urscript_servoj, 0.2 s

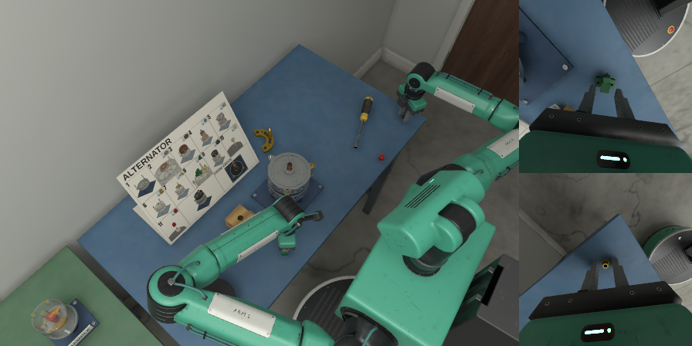R joints 113 115 -118 107 79 -86 -62, 297 -674 15, 0 0 -100, -83 55 1, 26. L joints 98 18 -107 125 -92 75 -37, 378 9 59, 0 1 -100, -61 79 1, 36. Torso joints 586. Camera 146 429 1306, 30 -40 -87, -82 -58 -2
servoj([1.9718, 2.0155, -2.0666, 1.8731, 1.3704, -1.5009, -1.0805]) # right
rq_move(195) # right
servoj([1.7018, 0.3168, -1.8631, 2.1769, -1.6101, 1.3045, -0.6402]) # left
rq_move(172) # left
set_torso([0.586])

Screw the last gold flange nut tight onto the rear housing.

servoj([1.9718, 2.0147, -2.0651, 1.8718, 1.3723, -1.5029, -1.0815]) # right
rq_move(255) # right
